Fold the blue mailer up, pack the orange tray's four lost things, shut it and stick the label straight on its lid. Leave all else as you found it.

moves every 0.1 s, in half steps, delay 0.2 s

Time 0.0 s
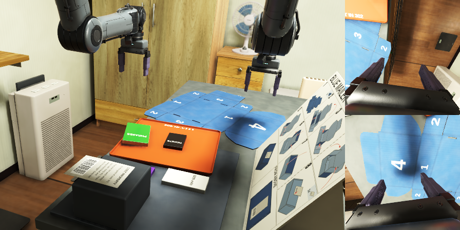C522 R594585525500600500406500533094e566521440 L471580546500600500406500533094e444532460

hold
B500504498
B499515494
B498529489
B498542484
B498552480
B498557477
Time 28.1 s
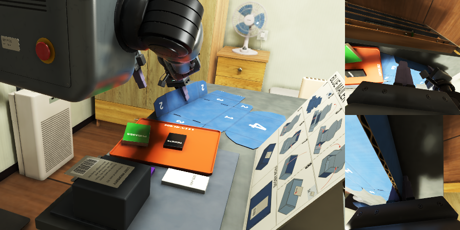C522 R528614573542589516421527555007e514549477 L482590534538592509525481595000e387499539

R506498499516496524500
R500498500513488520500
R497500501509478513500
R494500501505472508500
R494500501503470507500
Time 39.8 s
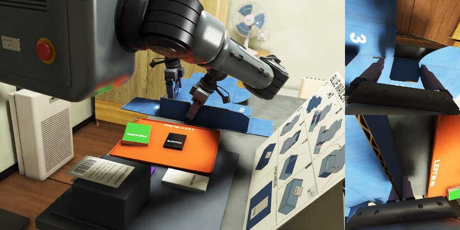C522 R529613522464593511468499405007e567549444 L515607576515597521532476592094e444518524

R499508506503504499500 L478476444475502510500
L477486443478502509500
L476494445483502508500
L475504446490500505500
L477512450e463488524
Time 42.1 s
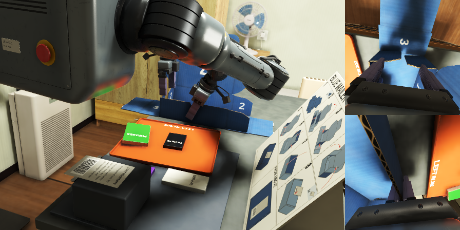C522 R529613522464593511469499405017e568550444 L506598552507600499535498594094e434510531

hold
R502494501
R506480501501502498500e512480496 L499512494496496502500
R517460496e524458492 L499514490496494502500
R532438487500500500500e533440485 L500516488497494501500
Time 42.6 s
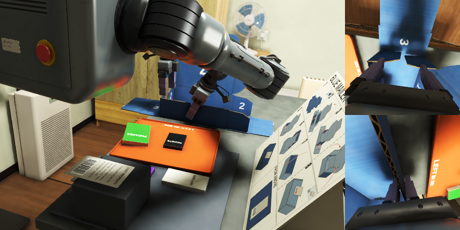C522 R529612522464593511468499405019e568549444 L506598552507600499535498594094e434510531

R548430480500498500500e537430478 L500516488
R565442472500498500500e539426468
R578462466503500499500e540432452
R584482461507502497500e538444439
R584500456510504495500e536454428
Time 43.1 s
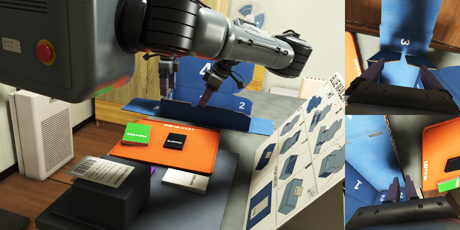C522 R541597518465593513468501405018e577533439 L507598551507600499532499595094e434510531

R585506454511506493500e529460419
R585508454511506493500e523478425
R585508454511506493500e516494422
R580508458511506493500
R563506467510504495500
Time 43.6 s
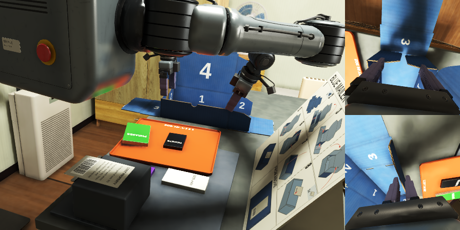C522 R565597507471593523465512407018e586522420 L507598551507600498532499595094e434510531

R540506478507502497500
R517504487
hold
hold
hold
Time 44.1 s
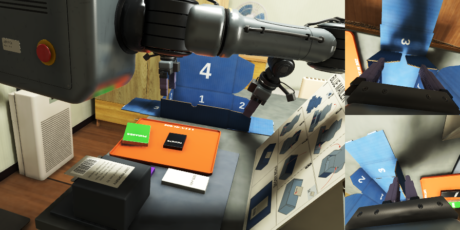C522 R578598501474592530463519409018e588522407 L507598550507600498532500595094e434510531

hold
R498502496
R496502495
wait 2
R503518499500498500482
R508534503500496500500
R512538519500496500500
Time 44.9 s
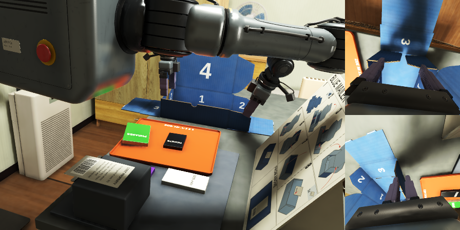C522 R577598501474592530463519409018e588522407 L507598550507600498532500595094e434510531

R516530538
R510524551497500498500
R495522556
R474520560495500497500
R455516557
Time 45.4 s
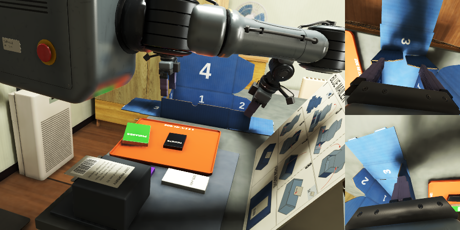C522 R581602510472591531465521409000e586524417 L507599550507600499532499595094e434510531

R440516547e482502555 L493512496496498502500
R432510537
R430500525 L495512497
R426500505
R431502485
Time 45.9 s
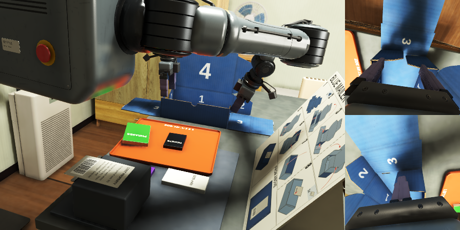C522 R569604524474592530465520408000e582525432 L507599550507600499531499595094e434510531

R442504476
R459504474
R474504481
R498502496
R526500511
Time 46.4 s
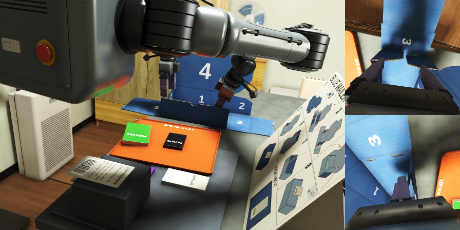C522 R553604522474592530465520408000e582527429 L507599550507600499531499595094e434510531

R552498523
R567496525
R575498509
R581500492503500499500
R584504498511504497500e508492479
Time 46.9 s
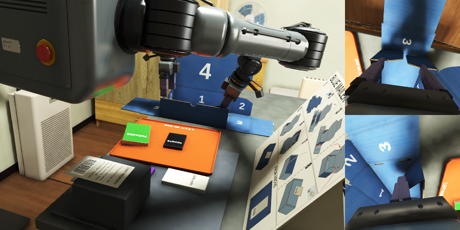C522 R561604525474592529465520408000e581527432 L507599550507600498531499595094e434510531

R586506516522510495500
R586506533530512493500
R582506539533514492500
R575502550533514492500
R566498553531512491500
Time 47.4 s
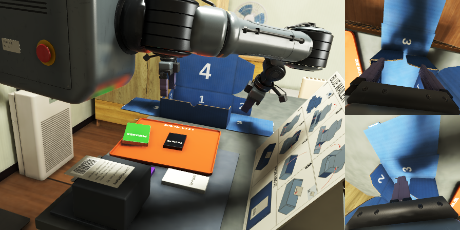C522 R585605528478587544461533414000e583527427 L507599550507600499531499595094e434510531

R537498535520508494500
R511500512
hold
hold
hold
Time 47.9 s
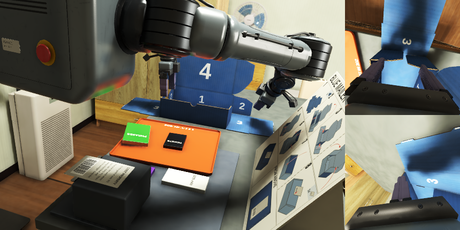C522 R598605538487577563457552427000e583532426 L507599550507600499531499595094e434510531

hold
hold
R499500502
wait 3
R519500533510504499500
R536500567518508497500
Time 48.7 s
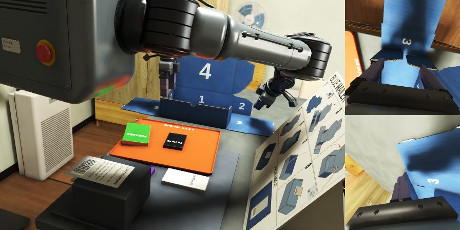C522 R598605539487577563457553427000e582532426 L507599550507600499531499595094e434510531

R528504579514506497500
R512506576
R478502562
R453500534498500499500
R460500482496500500500
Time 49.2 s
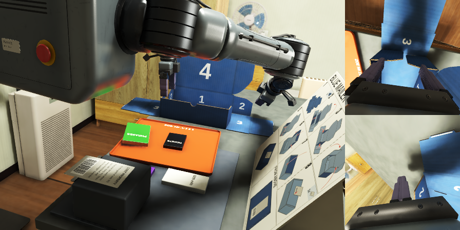C522 R604605555490571570455560433000e575535442 L507599550507600498531499595094e434510531

R472496440493498500500
R468496423490496501500e541486424
R452496434486494500500e528480444
R433498449481492500500e516480470
R424500464478492501500
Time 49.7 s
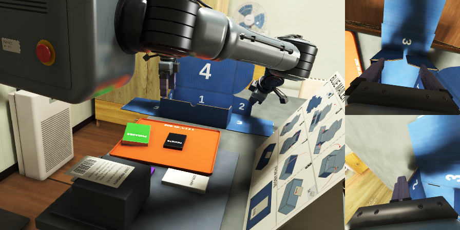C522 R594604549490574566456556430000e580534433 L507599550507600498531499595094e434510531

R419500482478492501500
R420500499480492502500
R423500520486494503500
R433502538492498502500
R450504554503502499500
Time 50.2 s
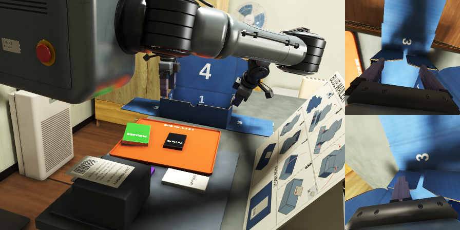C522 R574604541486585551461543418000e581529433 L507599550507600498531499595094e434510531

R467506560512504496500
R484506551515504495500
R490504534511502497500
R502502501503502499500
R511498471494498501500
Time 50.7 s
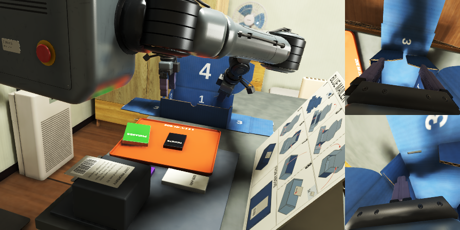C522 R562605554488583554461546420000e574532444 L507599550507600498531499595094e434510531

R522496446488496504500
R533494433485496505500e522478469
R549496441489496503500e520476468
R562500458494498501500
R556502474
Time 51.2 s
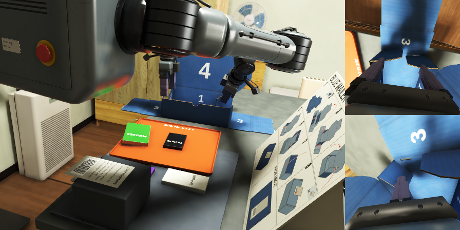C522 R566604546486586549461541417000e578530439 L507599550507600499531499595094e434510531

R539502482
R520500491
hold
hold
R499502497
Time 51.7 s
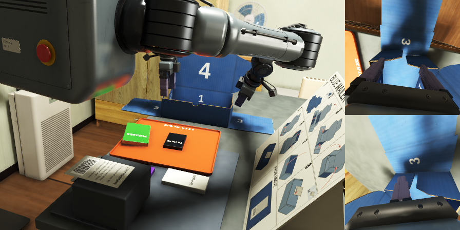C522 R579603539485587547462539416000e580528434 L507599550507600498531499595094e434510531

hold
R499496497500500500540
R498478499499500502540
R497464498494498499540
R486466491477494495540
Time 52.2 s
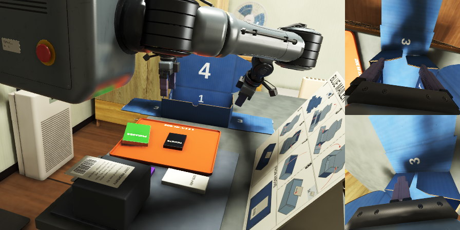C522 R579603539485587547462539416000e580528434 L507599550507600498531499595094e434510531

R474478486459490491540
R469486485454488487538
R470492484454488487500e426446607
R477496483460490489500e424450594
R485494490472494492500e433468569
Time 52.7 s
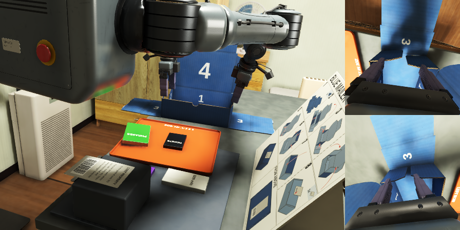C522 R573596537489597519471515406067e573519449 L507599550507600498531499595094e434510531

R493504493486498496500e464490534
R498512496e486498510
R500518496e498502503
R498520499e496504502 Le498510499
R498522499e496504500
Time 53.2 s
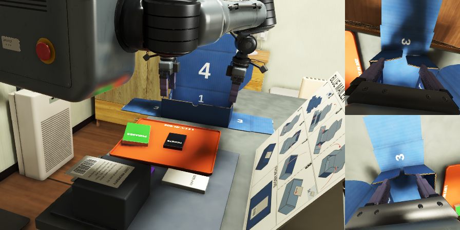C522 R571596535493600502475500403069e560511463 L507599550507600498531500595094e434510531

R499516497e498504499 L498508496
R499512497e497504498 L498490496
R499512497e497506501 L490472496499494497500e480474506
L469466497501476491500e439466526
L447474498500460486500
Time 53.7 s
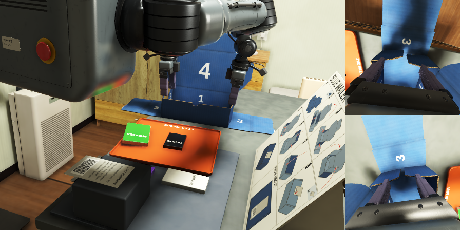C522 R571599535493600503475501403068e560511463 L507597549507600498530500595094e434510531

L440490498499452483500
R495512497497500501500 L442500502497452482500
L445512505491454480500
L448520512488454478500
L449526518486456477500
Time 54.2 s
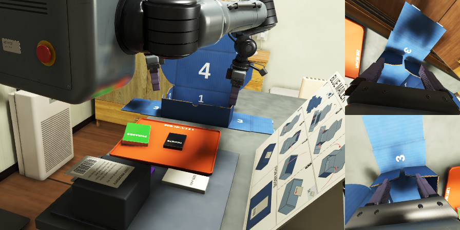C522 R571599535494600502475501403068e560512463 L493593549521598503492499600094e410508539

L451528519486456477500
L450528520485456479500
L450528520485456479500
L448528522484456476500
L448530522484458476500
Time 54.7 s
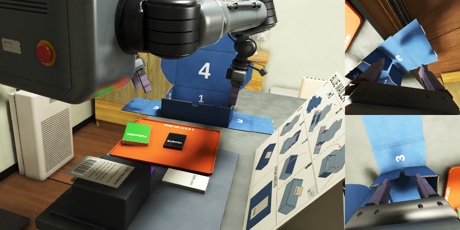C522 R571599535494600502475501403068e560512463 L480600554540591504452517586094e383519540

L448528522486458477500
L450528520486456477500
L448526522486456477500
L447528524486456477500
L447528524486456477500
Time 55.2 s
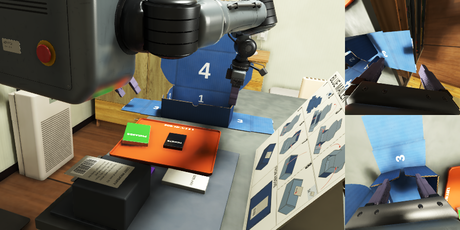C522 R571599535494600502475501403068e560512463 L466607560557582512428541556094e359529533

L451526521485458479500
L458520518489466484500
L471514512493478489500
L485508505497490493500
L494502501499496497500
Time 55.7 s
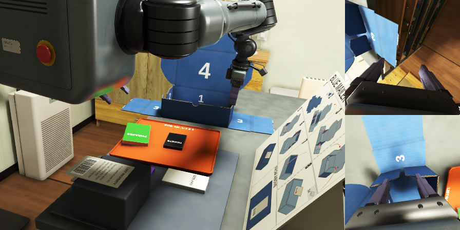C522 R571599535494600502475501403068e560512463 L454614566564573526423560522094e345534523

hold
hold
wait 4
R488514500499500502508 L497502498500500500464
R480518502 L497504498e501492503
R473520502 L498518499e507500504
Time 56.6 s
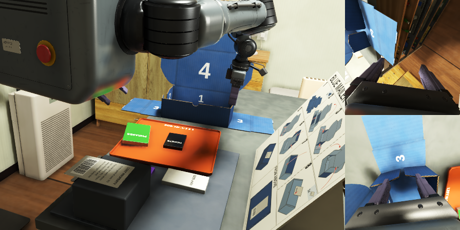C522 R571599535494600502475501403068e560512463 L453614567565571527424562519094e343534522

R473524502 L500534500
R479526499496498502500 L500548496
L503550495
L508544495
L512534496
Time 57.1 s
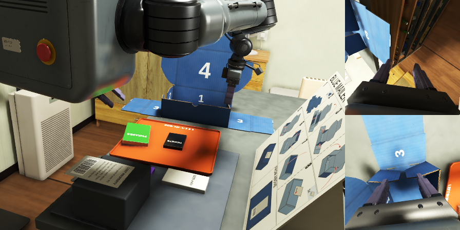C522 R567598536494600503475501403075e560511463 L453621566565571527424562519058e345536523

L513518494
L512500496
L509478496
L504460498
L503450499500500500500
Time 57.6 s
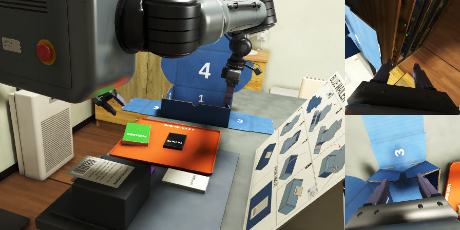C522 R567599536493600503475501403075e559511464 L457628565565571527424562519058e349541524

L507448497499500497500e493478503
L515446495499500494500e495478504
L520446494497500493500
L527446491497500493500
L531448491498500492500
